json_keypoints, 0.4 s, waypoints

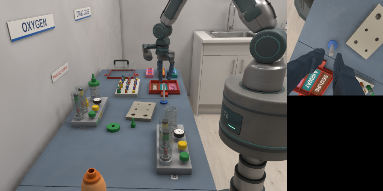R 352 -345 142, 0 0 -100, 100 -7 0, 26. Base. Camera 722 763 549, -22 -89 -40, -97 24 -2
{"arm": {"points": [351.9, -345.2, 261.7, 329.4, -343.4, 141.7, 374.8, -346.6, 141.8]}, "base": [0.0, 0.0, 0.000]}

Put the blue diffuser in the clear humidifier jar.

{"arm": {"points": [351.0, -344.8, 229.3, 331.4, -343.4, 109.5, 367.8, -345.9, 109.1]}, "base": [0.0, 0.1, 0.000]}
